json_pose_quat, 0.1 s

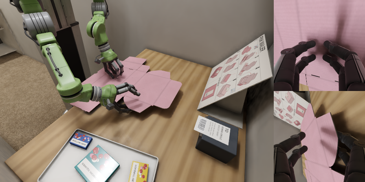R 554 -181 864, 63 65 -43, -13 -46 -88, 60, tips 19 -38 147, 18 38 147, -18 38 147, -18 -38 146. L 360 -36 833, 41 -1 -91, -91 4 -41, 16, tips 18 16 147, 18 -16 146, -18 -16 146, -18 16 146. Base. Camera 775 -553 1318, -35 64 -68, 87 50 3
{"right": {"position": [0.554, -0.181, 0.864], "rotation": [0.467, -0.816, 0.227, -0.255], "gripper": 0.060, "thumb": [0.019, -0.038, 0.147], "index": [0.018, 0.038, 0.147], "middle": [-0.018, 0.038, 0.147], "ring": [-0.018, -0.038, 0.146]}, "left": {"position": [0.360, -0.036, 0.833], "rotation": [0.148, -0.678, 0.704, -0.148], "gripper": 0.016, "thumb": [0.018, 0.016, 0.147], "index": [0.018, -0.016, 0.146], "middle": [-0.018, -0.016, 0.146], "ring": [-0.018, 0.016, 0.146]}, "base": [0.000, 0.000, 0.000]}

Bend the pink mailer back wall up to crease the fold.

{"right": {"rotation": [0.467, -0.816, 0.226, -0.256]}, "left": {"position": [0.361, -0.036, 0.821], "rotation": [0.151, -0.677, 0.703, -0.155], "gripper": 0.017, "index": [0.018, -0.017, 0.146]}}
